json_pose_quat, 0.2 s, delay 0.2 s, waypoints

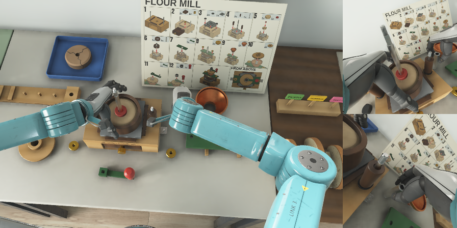R 519 -134 74, 0 0 -100, 100 0 0, 25, tips 15 27 125, 24 67 125, 6 66 126. L 478 34 125, 0 -43 -90, -100 0 0, 96, tips 16 26 115, 21 -120 116, 4 -120 117. Base. Camera 119 -123 918, 42 1 -91, 6 -100 2
{"right": {"position": [0.519, -0.134, 0.074], "rotation": [0.001, 0.707, 0.707, -0.001], "gripper": 0.025, "thumb": [0.015, 0.027, 0.125], "index": [0.024, 0.067, 0.125], "middle": [0.006, 0.066, 0.126]}, "left": {"position": [0.478, 0.034, 0.125], "rotation": [0.158, 0.690, -0.689, 0.156], "gripper": 0.096, "thumb": [0.016, 0.026, 0.115], "index": [0.021, -0.120, 0.116], "middle": [0.004, -0.120, 0.117]}, "base": [0.000, 0.000, 0.000]}

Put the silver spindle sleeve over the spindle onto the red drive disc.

{"right": {"position": [0.519, -0.134, 0.075], "rotation": [0.001, 0.705, 0.709, 0.001], "gripper": 0.010, "thumb": [0.015, 0.034, 0.125], "index": [0.024, 0.059, 0.125], "middle": [0.006, 0.057, 0.126]}, "left": {"position": [0.473, 0.059, 0.170], "rotation": [0.161, 0.690, -0.688, 0.153], "middle": [0.004, -0.121, 0.117]}}
